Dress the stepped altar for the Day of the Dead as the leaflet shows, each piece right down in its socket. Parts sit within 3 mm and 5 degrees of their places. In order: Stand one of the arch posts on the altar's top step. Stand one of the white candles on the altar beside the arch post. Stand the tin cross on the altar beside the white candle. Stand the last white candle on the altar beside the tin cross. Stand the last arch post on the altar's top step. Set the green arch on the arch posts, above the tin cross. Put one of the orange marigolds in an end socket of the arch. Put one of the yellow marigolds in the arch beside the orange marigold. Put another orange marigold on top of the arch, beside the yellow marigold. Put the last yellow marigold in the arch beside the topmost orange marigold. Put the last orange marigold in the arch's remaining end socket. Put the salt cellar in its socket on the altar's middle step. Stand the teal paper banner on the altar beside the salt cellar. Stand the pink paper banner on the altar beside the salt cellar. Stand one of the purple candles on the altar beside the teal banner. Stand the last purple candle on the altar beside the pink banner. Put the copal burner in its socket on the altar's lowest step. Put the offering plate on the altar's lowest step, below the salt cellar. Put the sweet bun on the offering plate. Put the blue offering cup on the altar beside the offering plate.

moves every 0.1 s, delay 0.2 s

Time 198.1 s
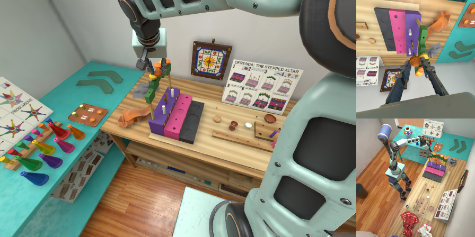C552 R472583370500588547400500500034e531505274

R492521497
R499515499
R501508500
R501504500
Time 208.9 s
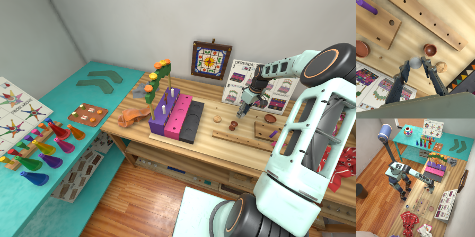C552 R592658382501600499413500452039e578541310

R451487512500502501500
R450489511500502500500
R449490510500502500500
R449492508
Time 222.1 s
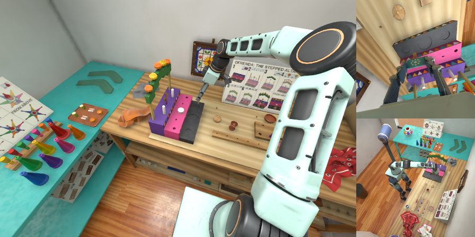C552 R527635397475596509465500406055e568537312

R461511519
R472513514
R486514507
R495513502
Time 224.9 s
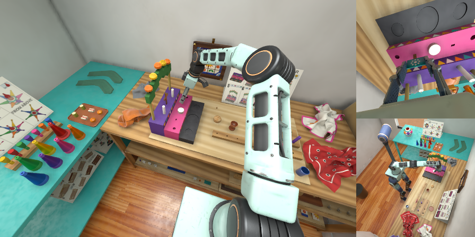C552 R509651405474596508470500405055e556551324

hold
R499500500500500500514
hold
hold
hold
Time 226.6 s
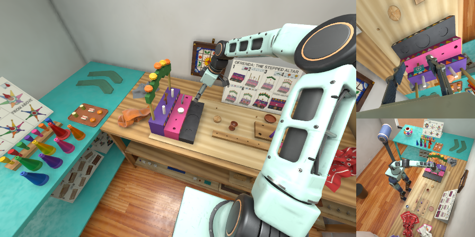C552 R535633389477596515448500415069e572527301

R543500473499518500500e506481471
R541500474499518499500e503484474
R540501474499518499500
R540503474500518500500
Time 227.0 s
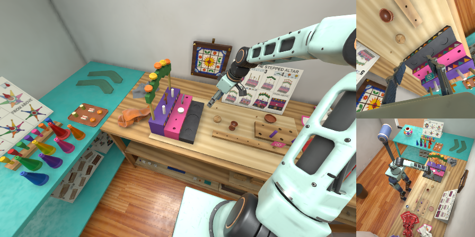C552 R556633376482596521424500435069e575518287

R540504475500518500500
R540504475499519500500
R539504475499519500500
R539505475499518500500
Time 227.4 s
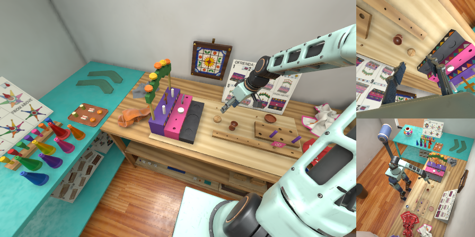C552 R572634366488596525411500455069e575513278

R540506475499518499500
R540507475500518499500
R541508474500518500500
R543509473500518500500
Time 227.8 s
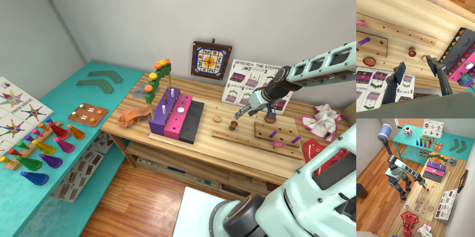C552 R589636355495596527402500482069e575511272

R545511472499518500500
R545512472499517500500
R545514474500516499500
R546517474500515499500
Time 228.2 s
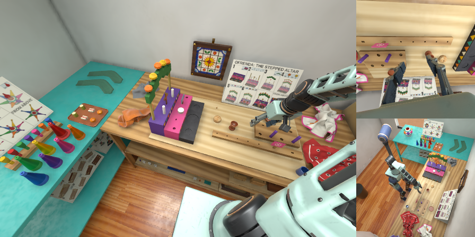C552 R610641341503596527401499513069e579512268

R544521476500512499500
R541526479500507500500
R532531486
R519532497500501499500
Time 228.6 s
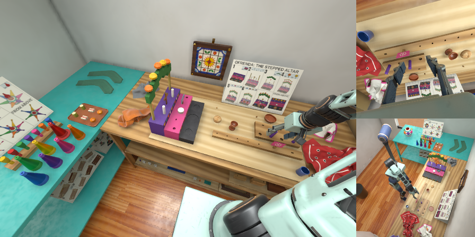C552 R630650331508596526405499530069e589517267

R508529505
R502524506
R501517505
R501511503
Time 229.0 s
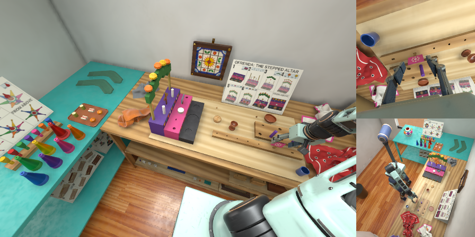C552 R635663331508596526405500531069e597525271

R500506502
hold
hold
R500500500
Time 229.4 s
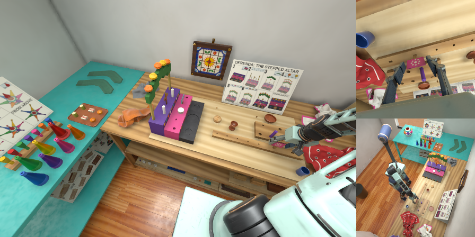C552 R635666332509596526405500531069e599527273

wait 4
R500500500500500500483
hold
hold
hold
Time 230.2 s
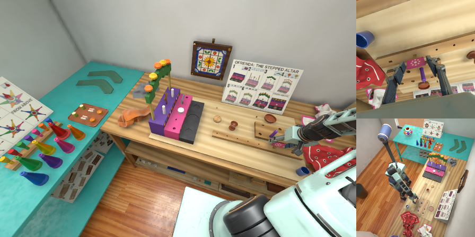C552 R635666332509596526405500531056e599527273

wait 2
R500497500500500500496
R500491500
R498482501
R495473501
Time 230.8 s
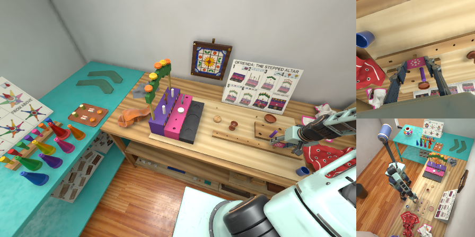C552 R635665332509596526405500531055e598526273

R485468504499498500500
R471468509499493501500
R460471513500489501500
R454476514500486500500
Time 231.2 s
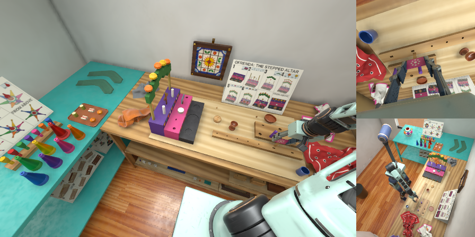C552 R628652334507596526404500526055e589518270

R450481514500484500500
R449483515500482501500
R451485515500482501500
R451487515500481501500
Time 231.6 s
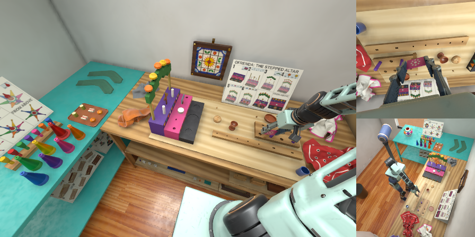C552 R607642340502596527400501503055e579511267

R452489514500481501500
R454490514500481501500
R455491513500482501500
R455493513500482501500
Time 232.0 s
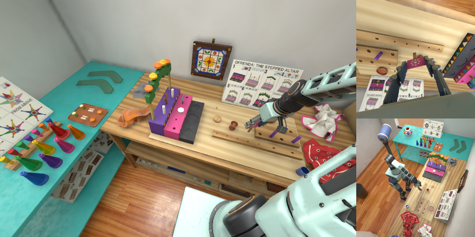C552 R589638346495596527402501478055e573509267

R454493513500481501500e500501505
R455493514501481501500
R456494514501482501500
R455495513500481501500
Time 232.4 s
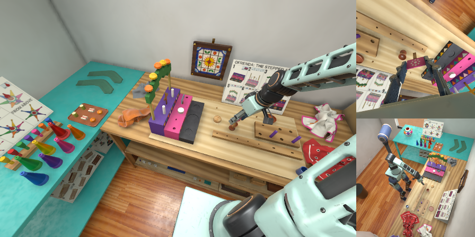C552 R569634351487596524412500452055e572509270

R453496513500481500500
R453497514500482500500
R451497514500482501500
R451498515501482501500
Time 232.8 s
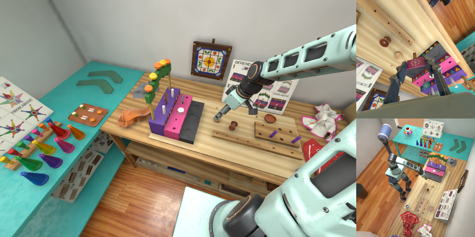C552 R546632358480596518432500427055e570511277

R448499515501482501500
R447501515500483500500
R447504515500484500500
R448506515501486501500
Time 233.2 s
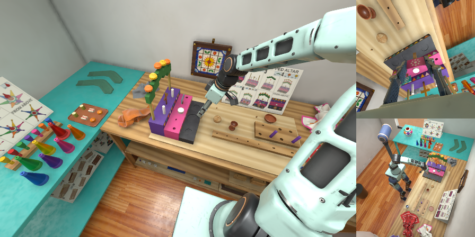C552 R524632365476596512454500411055e567516288

R451511514501490501500
R455518513501495501500
R466522510501498500500
R484522505
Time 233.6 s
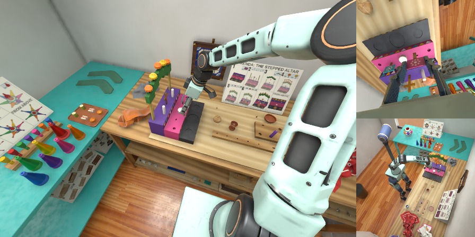C552 R504636371474596508469499405055e560524302

R496518501
R500512500
R501507499
hold
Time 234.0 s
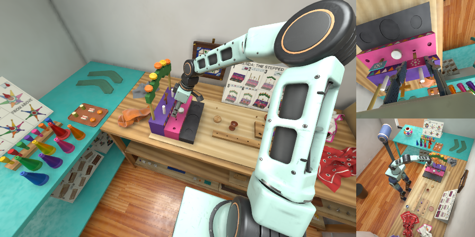C552 R498644373474596509469500405055e557528307

R500500500
hold
hold
hold
hold
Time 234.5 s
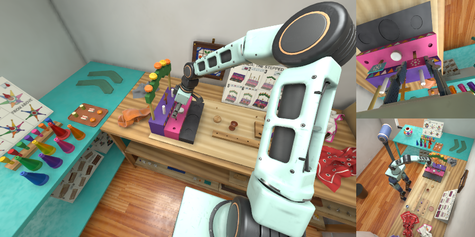C552 R498645372474596509469500405055e557528307

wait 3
R501502500
R501503500
R500504499
R500505499
R500506500
R500506501
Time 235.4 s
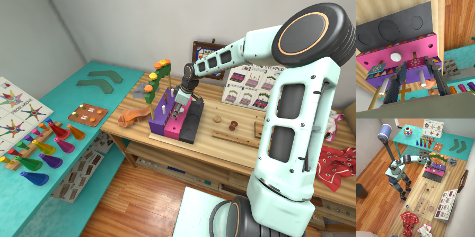C552 R498647372474596509469500405055e557528308

R500508500
R500510500
R501507500
hold
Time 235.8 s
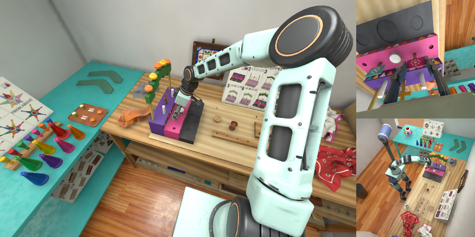C552 R498650372474596509469500405055e557530309

R500500500
hold
hold
R500500500500500500514
hold
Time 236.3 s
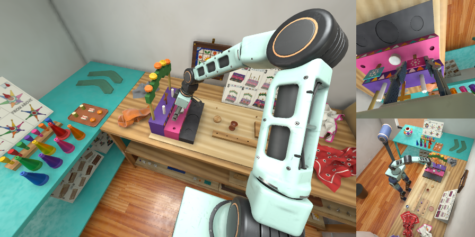C552 R498651372474596509469500405055e557530310

hold
hold
R501496500
R502491499
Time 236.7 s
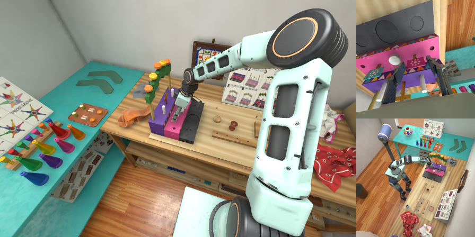C552 R498651372474596509469500405069e557530310

R506482498
R512473497
R523470495499503500500
R536474492499509500500
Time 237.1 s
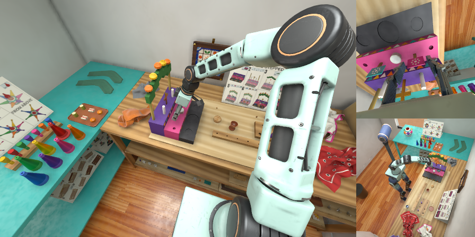C552 R500646372474596509469500405069e559526305

R545481490500514500500
R549488490500517500500e517483470
R547493491499518500500e514487474
R544496492499518500500e507488477
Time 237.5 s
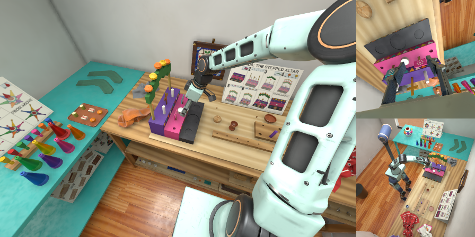C552 R516635368476596513455501411069e565518292

R542497492499518500500e502489479
R539498492499518500500e501490482
R539500493500519500500
R538501493500519499500
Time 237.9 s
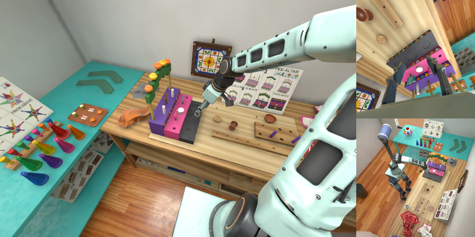C552 R537633364480596519429500429069e568513283

R537501493500518499500
R536501494499518500500
R536502494499519500500
R535503494500519499500
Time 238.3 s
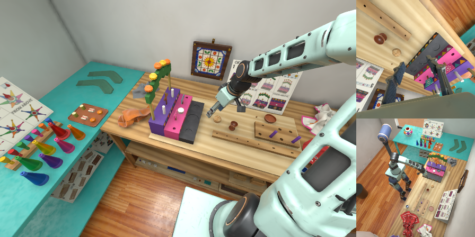C552 R554634361486596524412500452069e567510277

R534503493500518499500
R534503493500518500500
R535504494500518500500
R535504494499518499500
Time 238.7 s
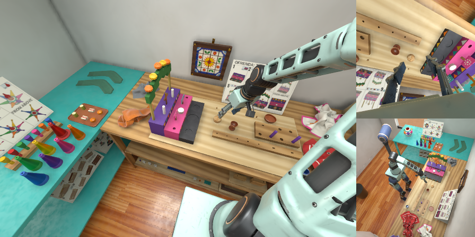C552 R567635358493596527403500475069e567509275

R535505494499519499500
R535505494500519499500
R536506494500518499500
R537507494500518500500
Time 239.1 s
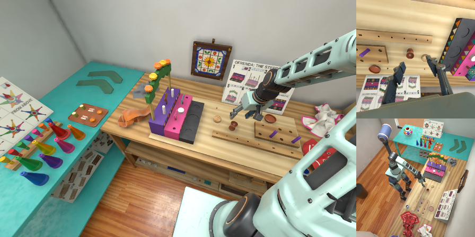C552 R583637355501596527400500503069e567509275

R538508493500519500500
R539508493500519499500
R540509494500519499500
R542511493500519499500
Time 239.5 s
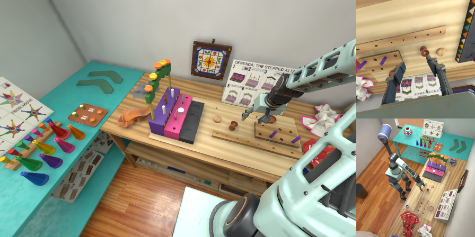C552 R601640352509596526406500534069e570511278

R545514493500518499500
R547517494499518500500
R548521494499515500500
R546526496500509499500
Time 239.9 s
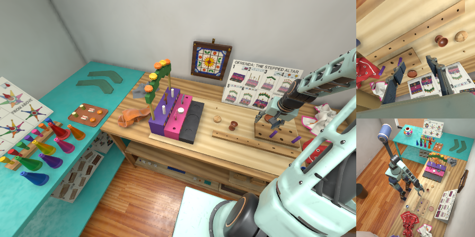C552 R621647350516596521420500560069e576517284

R536530499501505499500
R523532502
R511528505
R505524505
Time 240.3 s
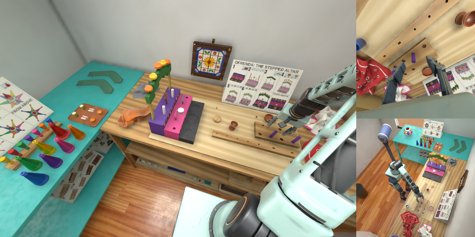C552 R636658348517597519426500567069e586527289

R503518504
R502511503
R501506502
hold
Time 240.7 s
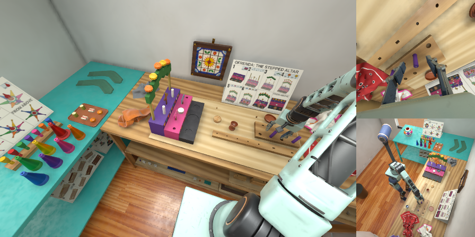C552 R638667350518596520426500567069e590533293

hold
hold
hold
hold
hold
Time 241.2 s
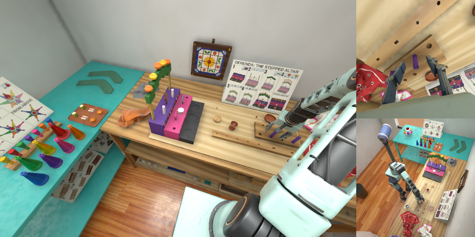C552 R638668351518596520426500567069e590533294

hold
R500500500500500500460
R500500500500500500460
R500500500500500500460
R500500500500500500460
R500500500500500500460
R500500500500500500471
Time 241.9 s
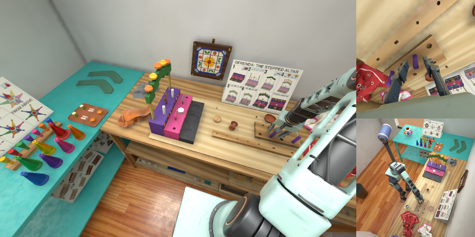C552 R638668351518596520426500567035e590533294

hold
hold
R500497500
R500491500
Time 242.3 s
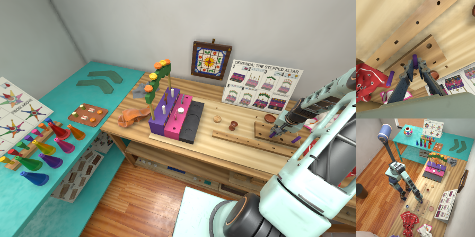C552 R638668351518596520426500567015e590533294

R499484501
R496478502
R487476507499499500500
R474478515499497500500e482486499
